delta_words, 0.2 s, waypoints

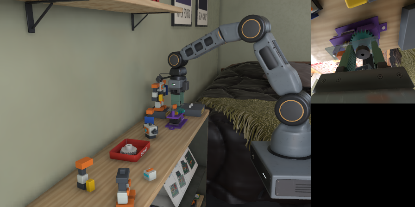R 94 315 1243, -1 100 -1, 43 1 90, 37. Camera 414, 0 25 97, 100 2 0

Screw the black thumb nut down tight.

R left 1 up 1 near 1 ccw 28
